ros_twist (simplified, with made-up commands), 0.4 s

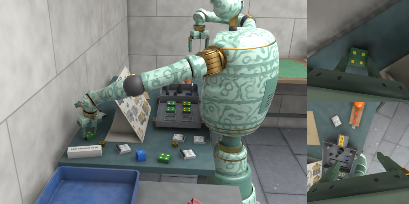R 419 -398 309, 1 0 -100, -50 -87 -1, 110. L 571 448 26, 25 -7 -97, -24 -97 1, 49. Base. Camera -505 1415 792, 53 -75 -39, -82 -58 0

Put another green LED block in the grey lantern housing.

right_twist: {linear: {x: 0.000, y: 0.000, z: 0.000}, angular: {x: 0.00, y: 0.00, z: 0.00}}
right_gripper: {position: 0.110}
left_twist: {linear: {x: 0.001, y: -0.001, z: 0.075}, angular: {x: 0.00, y: 0.00, z: 0.00}}
left_gripper: {position: 0.039}
cmd_vel: {linear: {x: 0.000, y: 0.000}, angular: {z: 0.000}}
